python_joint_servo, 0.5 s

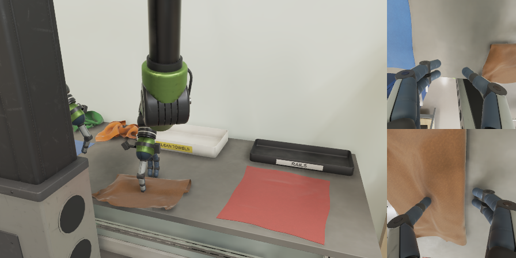R joints -32 6 71 17 -113 27, 353 -17 19, 0 0 -100, 99 12 0, 78, tips 0 -48 146, 12 47 147, -12 47 147. L joints 18 -20 112 39 -103 77, 321 226 112, 0 -1 -100, -1 -100 1, 40, tips 0 29 145, 12 -28 146, -12 -28 147. Torso joints 835. Base. Camera -478 -460 566, 88 30 -37, 32 -95 0
right.servo_j([-0.554, 0.106, 1.234, 0.300, -1.968, 0.464])
right.gripper.move(0.078)
right.move_thumb(0.000, -0.048, 0.146)
right.move_index(0.012, 0.047, 0.147)
right.move_middle(-0.012, 0.047, 0.147)
left.servo_j([0.309, -0.344, 1.951, 0.683, -1.800, 1.348])
left.gripper.move(0.040)
left.move_thumb(0.000, 0.029, 0.145)
left.move_index(0.012, -0.028, 0.146)
left.move_middle(-0.012, -0.028, 0.147)
torso.move(0.835)
base.move(0.000, 0.000, 0.000)

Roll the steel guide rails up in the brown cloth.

right.servo_j([-0.555, 0.105, 1.233, 0.301, -1.967, 0.464])
right.gripper.move(0.065)
right.move_thumb(0.000, -0.040, 0.145)
right.move_index(0.012, 0.040, 0.147)
right.move_middle(-0.012, 0.040, 0.147)
left.move_thumb(0.000, 0.028, 0.145)
left.move_index(0.012, -0.027, 0.146)
